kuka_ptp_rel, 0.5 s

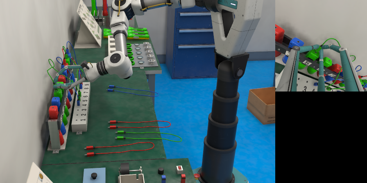R joints 78 38 -118 101 3 -86 -158, 734 -259 205, 83 -44 -35, -40 -90 18, 6, tips 0 -14 199, 7 4 198, -5 4 198. Torso joints 449. Base. Camera 1041 1111 863, -41 -79 -45, -89 46 0

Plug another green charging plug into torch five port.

PTP_REL {A1 0.89, A2 0.76, A3 1.14, A4 2.07, A5 3.52, A6 0.31, A7 -1.81}
GRIP(21.9)
SET_thumb({thumb_x 0.0, thumb_y 3.1, thumb_z -2.0})
SET_index({index_x -1.8, index_y -1.2, index_z -2.0})
SET_middle({middle_x 0.9, middle_y -2.0, middle_z -1.9})
